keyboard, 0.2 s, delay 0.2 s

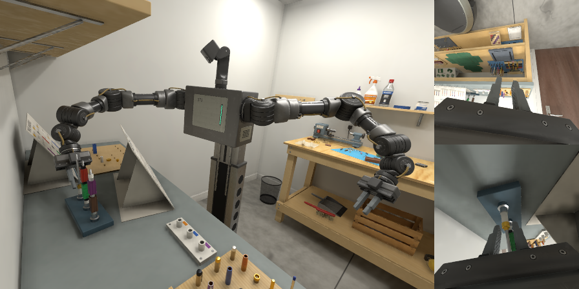R -483 394 666, 45 79 -42, 69 0 73, 25. L 557 366 612, -61 74 -28, 35 -7 -93, 22. Base. Camera 1341, 3 28 96, 100 -9 0

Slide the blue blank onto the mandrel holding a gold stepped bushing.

R> a9 r6 w8
